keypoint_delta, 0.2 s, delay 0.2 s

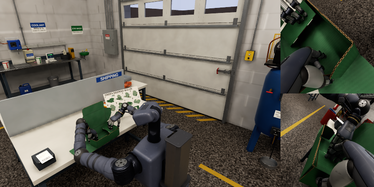R -254 869 1291, -19 96 -20, -68 -28 -68, 52, tips 18 13 124, 20 79 125, 4 82 125, -12 81 122, -27 82 110. L -434 912 1166, -22 97 -8, -71 -21 -68, 25, tips 14 -36 126, 19 -105 124, 5 -46 105, -13 -107 121, -29 -105 102. Base. Camera 1739, -1 38 92, 100 2 0

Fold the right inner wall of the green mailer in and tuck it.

R495504498494497494511505509t497504500i500502500m500500500r500499500l500499500 L500515503505501502484497482t499485494i502499500m501508496r500500500l500499499 B500500500
